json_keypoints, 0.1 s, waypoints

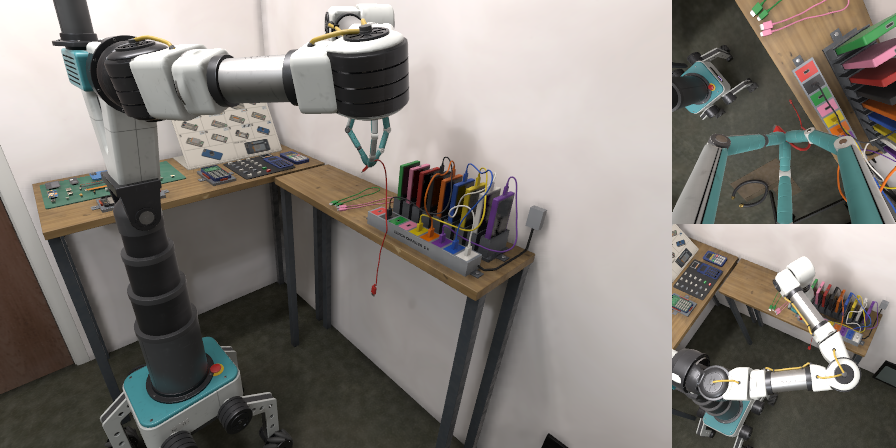R 456 -320 1065, -4 -5 -100, 40 -91 3, 0, tips 0 -4 197, 5 5 199, -5 5 199. Base. Camera -181 -922 1358, 58 66 -47, 75 -66 0
{"arm": {"points": [461.3, -313.0, 1184.5, 451.9, -310.5, 1064.5, 460.0, -328.7, 1065.1], "thumb": [0.0, -3.8, 197.1], "index": [5.3, 4.8, 199.2], "middle": [-5.2, 4.6, 199.2]}, "base": [0.0, 0.0, 0.000]}

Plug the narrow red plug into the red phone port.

{"arm": {"points": [530.4, -300.4, 1184.7, 529.2, -321.5, 1064.5, 534.6, -362.9, 1080.0], "thumb": [0.0, 12.2, 190.9], "index": [-17.2, -10.3, 187.1], "middle": [18.3, -10.5, 186.7]}, "base": [-0.2, -0.2, 0.000]}
